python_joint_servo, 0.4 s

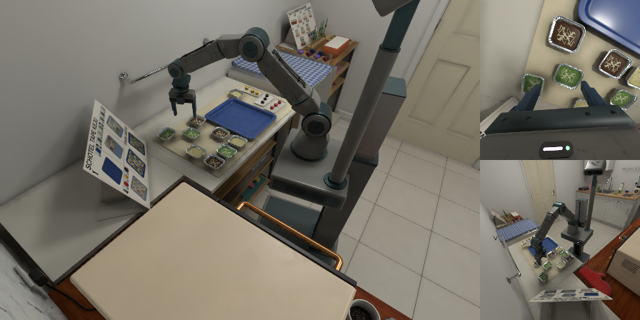R joints -6 42 -3 79 1 60 78, 657 47 135, -1 -1 -100, -96 -27 1, 83. Torso joints 498. Base. Camera 26 967 872, 25 -68 -69, -93 -38 3
arm.servo_j([-0.109, 0.731, -0.044, 1.381, 0.024, 1.043, 1.360])
arm.gripper.move(0.083)
torso.move(0.498)
base.move(0.000, 0.000, 0.000)

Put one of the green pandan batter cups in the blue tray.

arm.servo_j([-0.205, 0.978, -0.104, 1.013, 0.086, 1.161, 1.682])
